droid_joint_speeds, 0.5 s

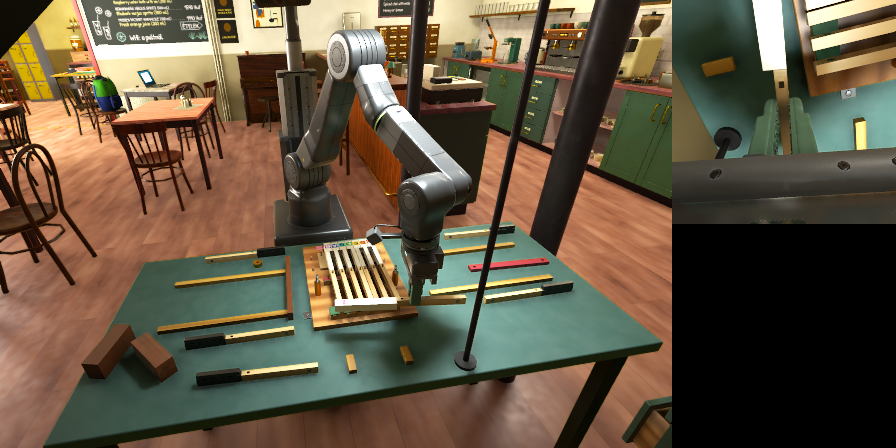R joints -23 45 72 0 62 -58, 609 167 839, 0 0 -100, -99 15 0, 9. Torso joints 355. Base. Camera 1131 -67 1323, -86 13 -49, 16 99 -3

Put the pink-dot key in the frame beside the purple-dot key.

[0.12, -0.28, 0.36, 0.03, -0.10, 0.90, 1.00, 0.000, 0.000, 0.000, 0.000]
